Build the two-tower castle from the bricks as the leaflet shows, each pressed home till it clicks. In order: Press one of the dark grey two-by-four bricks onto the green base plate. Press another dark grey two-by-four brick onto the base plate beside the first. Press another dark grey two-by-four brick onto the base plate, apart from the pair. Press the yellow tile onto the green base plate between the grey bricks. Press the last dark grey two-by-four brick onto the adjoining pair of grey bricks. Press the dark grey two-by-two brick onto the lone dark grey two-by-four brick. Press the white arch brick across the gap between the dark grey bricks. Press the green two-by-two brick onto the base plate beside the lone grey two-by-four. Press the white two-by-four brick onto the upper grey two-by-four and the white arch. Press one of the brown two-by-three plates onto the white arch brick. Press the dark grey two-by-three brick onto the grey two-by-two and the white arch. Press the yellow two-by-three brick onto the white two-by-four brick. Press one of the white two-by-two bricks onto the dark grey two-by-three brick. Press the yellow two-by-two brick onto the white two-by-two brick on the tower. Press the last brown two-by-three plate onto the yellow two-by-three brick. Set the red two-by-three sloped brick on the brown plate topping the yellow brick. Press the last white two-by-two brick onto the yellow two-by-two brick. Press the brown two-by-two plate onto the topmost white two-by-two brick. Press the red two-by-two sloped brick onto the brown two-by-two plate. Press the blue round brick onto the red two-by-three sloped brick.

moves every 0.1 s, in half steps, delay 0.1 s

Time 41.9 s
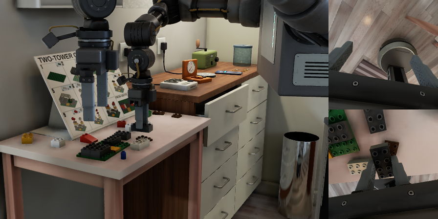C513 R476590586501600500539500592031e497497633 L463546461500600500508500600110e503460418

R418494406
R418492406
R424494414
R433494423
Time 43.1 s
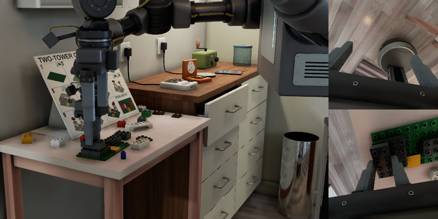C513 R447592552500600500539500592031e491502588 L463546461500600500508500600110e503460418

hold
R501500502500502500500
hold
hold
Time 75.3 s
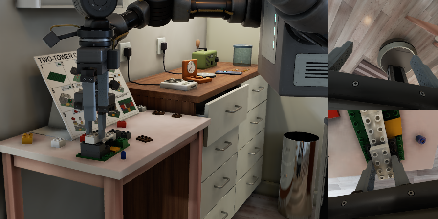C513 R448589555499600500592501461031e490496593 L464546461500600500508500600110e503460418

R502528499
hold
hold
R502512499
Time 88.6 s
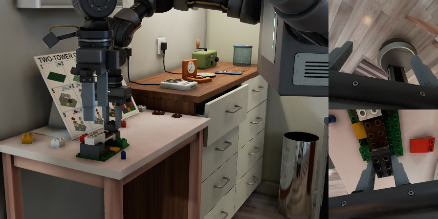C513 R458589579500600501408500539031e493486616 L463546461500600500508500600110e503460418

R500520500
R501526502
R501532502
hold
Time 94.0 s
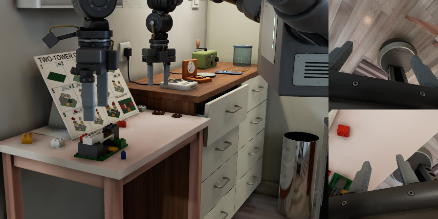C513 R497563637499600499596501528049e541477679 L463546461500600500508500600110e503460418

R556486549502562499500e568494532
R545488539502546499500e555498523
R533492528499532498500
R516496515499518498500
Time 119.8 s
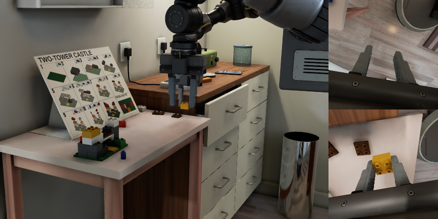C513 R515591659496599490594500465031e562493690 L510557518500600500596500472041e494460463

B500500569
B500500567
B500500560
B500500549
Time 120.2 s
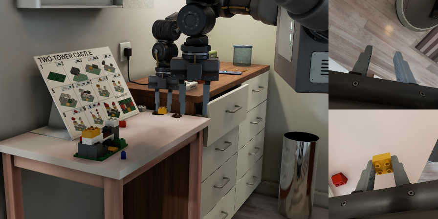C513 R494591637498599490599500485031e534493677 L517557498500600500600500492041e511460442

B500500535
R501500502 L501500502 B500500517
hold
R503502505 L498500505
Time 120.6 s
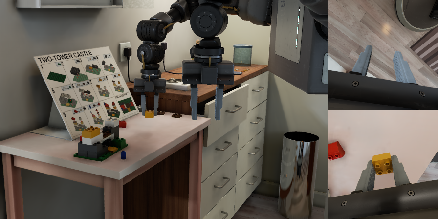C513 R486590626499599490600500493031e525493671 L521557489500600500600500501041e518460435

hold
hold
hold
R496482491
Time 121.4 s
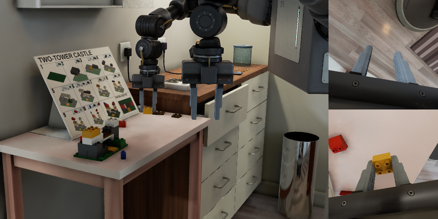C513 R482585620499599489599500489031e520490666 L521557490500600500600500501041e518460436

R440474402502522499500
R439472400500524500500e442482406
R441474404500522500500e449484407
R445474411500520500500
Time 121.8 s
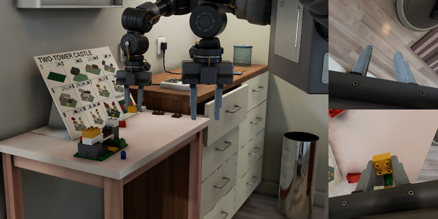C513 R470579600498600491596500474031e508487647 L520557490500600500600500501041e518460436

R451480419500518500500
R459486433499514503500
R469494448499510503500
R477504466500506500500
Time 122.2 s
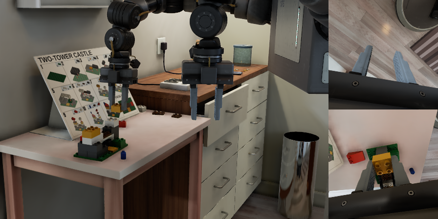C513 R459575583496600491592500462031e502487632 L520557490500600500600500501041e518460436

R486512480500504500500
R494514492
R499512498
hold
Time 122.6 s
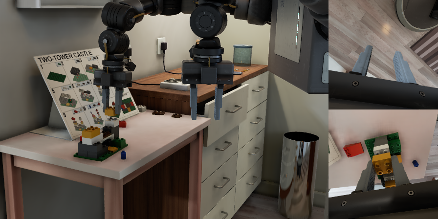C513 R457578580496600491592500460031e501489628 L521557490500600500600500501041e518460436

hold
hold
hold
R499510503
R500520504500502500500
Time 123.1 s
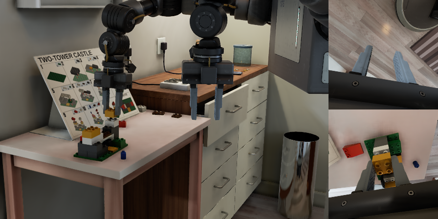C513 R457578580496600491592500460031e501490628 L521557490500600500600500501041e518460436

R501522502
R500516500
R500520500
R500524500
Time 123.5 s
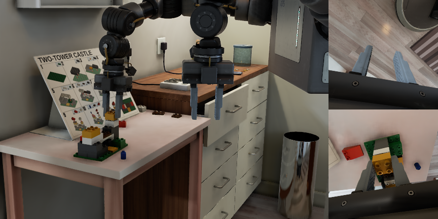C513 R457581581495599491591501459031e501491628 L521557490500600500600500501041e518460436

hold
hold
R500510500
R500502500502500499510
R500500500
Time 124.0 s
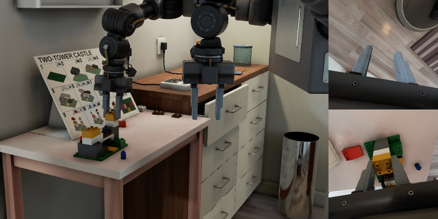C513 R457581581496599491591500459031e501491628 L521557490500600500600500501041e518460436

R500500500500500500500
R502500499
R503496501
R502478504
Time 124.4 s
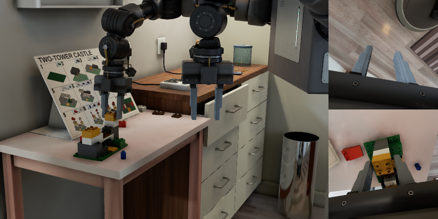C513 R458581581496599491591500459041e501491628 L521557490500600500600500501041e518460436

R503460512e505466506
R514454540504498498500e514460533
R528458573505494497523e523464558
R536476598505494497500
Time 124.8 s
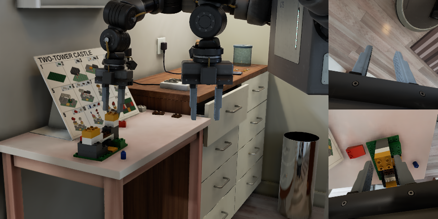C513 R460572589497600493592500461045e503484635 L521557490500600500600500501041e518460435

R541498614505494497500
R541510615507494497500
R541516614507492497500
R542518613507492497500e542502571
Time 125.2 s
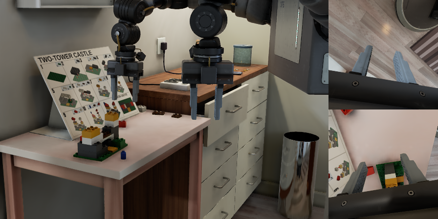C513 R468573610498600497594500465064e512484653 L521557490500600500600500501041e518460435

R542520613509492496500e545500567
R543520615509492496500e545506563
R542522613509492496500e550508563
R541522614508492498500e552504559
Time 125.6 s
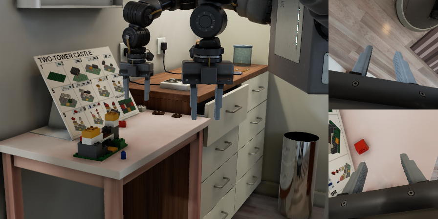C513 R478578637501600503596500471064e522485667 L521557490500600500600500501041e518460435

R540522612508494498500
R541520614510494498500
R542522613510492498500
R540526612508492498500
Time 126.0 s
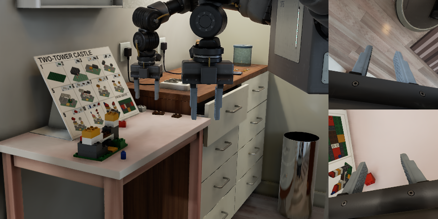C513 R485582658502600509597500476064e533487678 L521557490500600500600500501041e518460435

R538532608506494499500
R535540592506496499500
R527542571506496499500
R515540541
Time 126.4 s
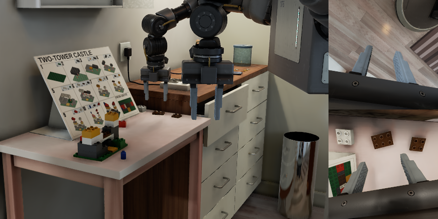C513 R493589678503599513598500480064e542492685 L521557490500600500600500501041e518460435

R506534517502498499500
R500520504
hold
hold
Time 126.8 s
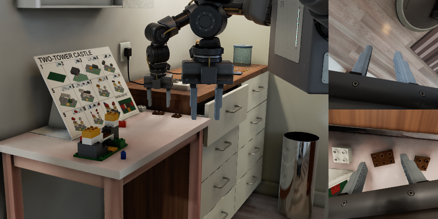C513 R494595682503599514598499481064e542494685 L520557490500600500600500501041e518460435

hold
hold
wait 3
R499514498503500501500e499518503
R499530498e497532499
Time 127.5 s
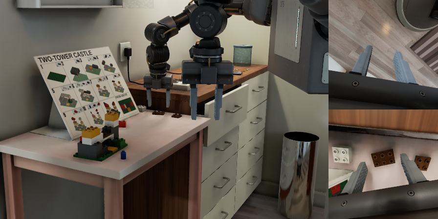C513 R494595682503599514598500481064e542495685 L521557490500600500600500501041e518460436

R500536500
R498528501
R499516498
hold
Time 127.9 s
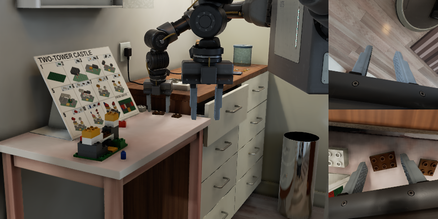C513 R494602682503599515598500481064e541500685 L520557490500600500600500501041e518460436

R500502500
R500500500500500500460
R500500500500500500460
R500500500500500500460
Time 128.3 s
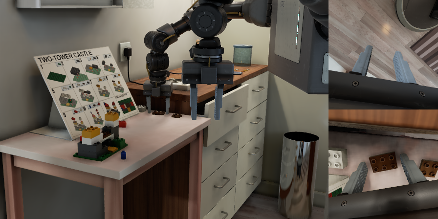C513 R494602682503599515598500481059e541500685 L521557490500600500600500501041e518460436

R500500500500500500460
R502500499500500500490
R500500500500500500490
R500500500500500500490
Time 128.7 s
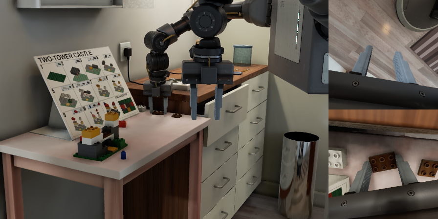C513 R494602682503599515598500481047e541500685 L521557490500600500600500501041e518460436

hold
hold
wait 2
R498478496500498500500
R494458487500496500500
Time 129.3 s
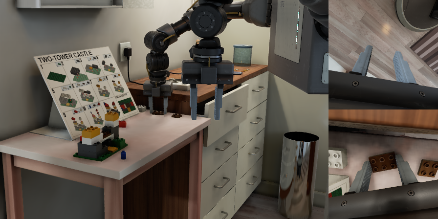C513 R494602682503599515598500481047e541499685 L521557490500600500600500501041e518460436

R479448461500488500500
R464452433500482500500
R449460411500476500500
R444468400499472498500
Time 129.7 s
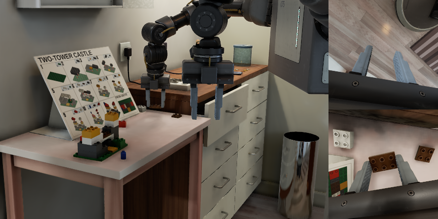C513 R488592672501599515600501491047e536495681 L521557490500600500600500501041e518460436

R442472397499470498500e432478441
R442474397500468500500
R445476398500468500500
R447476397500468500500
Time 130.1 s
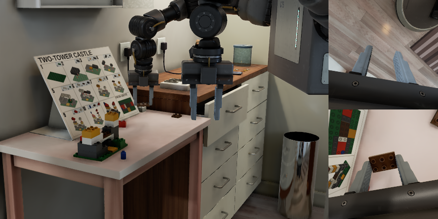C513 R476586651498599515599500514047e522491668 L521557490500600500600500501041e518460435

R447476392500466500500
R450476391498464501500e446472419
R455476391498464501500e451466415
R458474392501464502500e456468412
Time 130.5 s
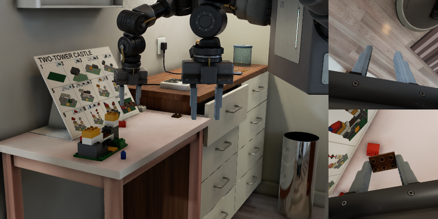C513 R465581628494599514592500538047e510486651 L520557490500600500600500501041e518460436

R459476391501466502500
R462476387500466500500
R464476387500466500500
R468476385500464500500
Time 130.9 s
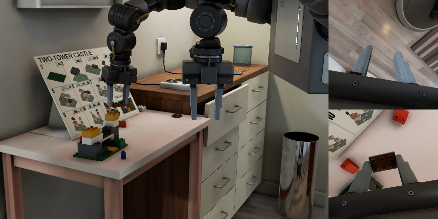C513 R457576604491599512580500560047e503482632 L521557490500600500600500501041e518460436

R472476385498466501500
R474476384498466501500
R474480384500468500500
R475488386500470500500e495494387
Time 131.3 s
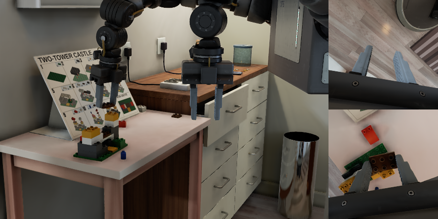C513 R451571580488599509562500579047e499481611 L521557490500600500600500501041e518460436

R478498393500474500500
R480506406499476503500
R486522429499482503500
R488532452500486500500
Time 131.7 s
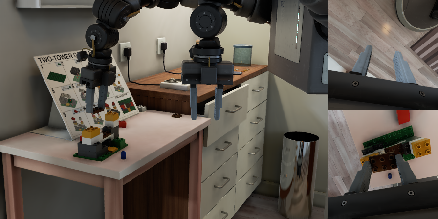C513 R446571558486599507546500589047e500483591 L521557490500600500600500501041e518460436

R494536474500490500500
R497530488
R499522498500498500500
R501512502
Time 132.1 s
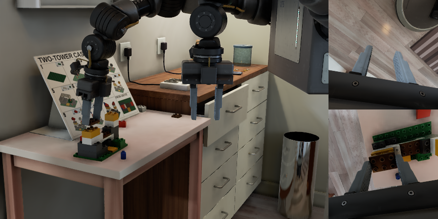C513 R445578553486599507541500591047e500489586 L521557490500600500600500501041e518460436

hold
R500502500
hold
R500500500
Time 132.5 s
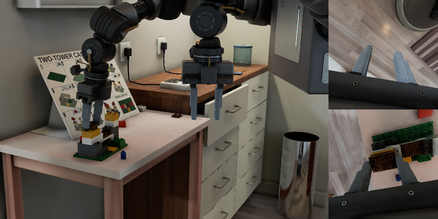C513 R445579553486599507541500591047e500489585 L521557490500600500600500501041e518460436

hold
hold
R501498502
hold
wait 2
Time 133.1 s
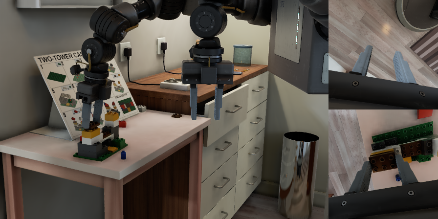C513 R445579553486599507541500591047e500489586 L521557490500600500600500501041e518460436

R500508500
R500516500
R500518500
R500516500
R500520500
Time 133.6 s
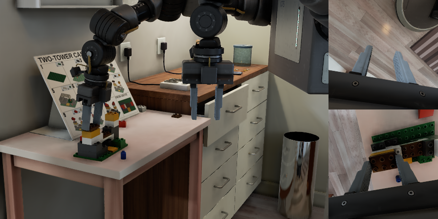C513 R445581553486599507541500591047e500491585 L521557490500600500600500501041e518460436

R500524500
R500526500
hold
hold
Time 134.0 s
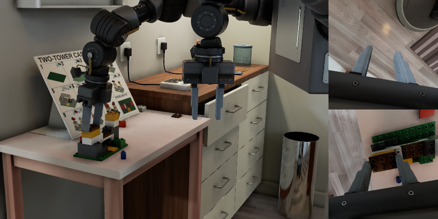C513 R445581553486599507541500591047e500491585 L521557490500600500600500501041e518460436

R500510500
R500502500499500498510
R500500500
hold
hold
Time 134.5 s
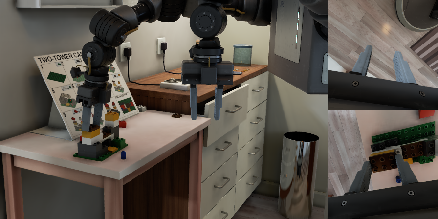C513 R445581553486599507541500591047e500491585 L521557490500600500600500501041e518460435

hold
hold
R501496502
R499478503
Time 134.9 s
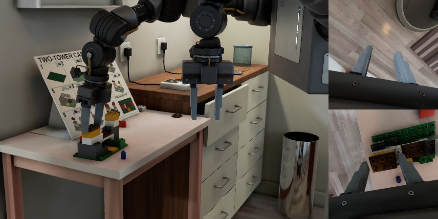C513 R445581554486599507541500591057e500491585 L521557490500600500600500501041e518460435

R492462511
R472470533
R453490560500502500491
R448514582
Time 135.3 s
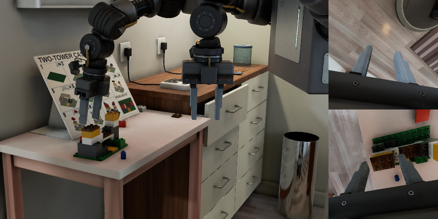C513 R441576558486599507541500591057e500489587 L521557490500600500600500501041e518460435

R457530596500502500500
R483538603500502500500
R507538603498504501500
R518546584
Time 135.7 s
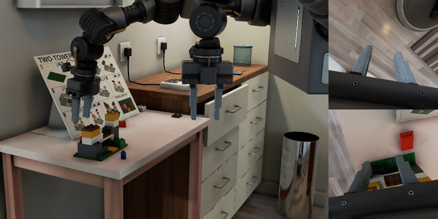C513 R435582578487599507543500591048e498493601 L520557490500600500600500501041e518460435

R518552560501502502500
R510548531
R504538509
R502522499
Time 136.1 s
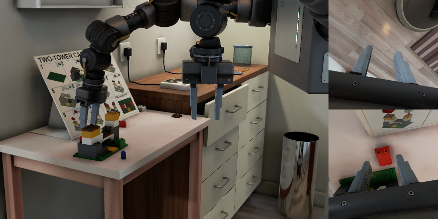C513 R438592589486599507544500590048e498498610 L521557490500600500600500501041e518460435

R500506500
hold
hold
R502516499
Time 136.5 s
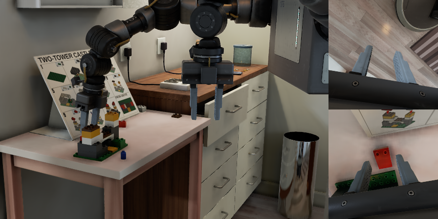C513 R438594589486599507544500590048e498498609 L521557490500600500600500501041e518460435

R501532497499500498500e504536494
R501538497
R500530500500500500460
R500518500501500502460
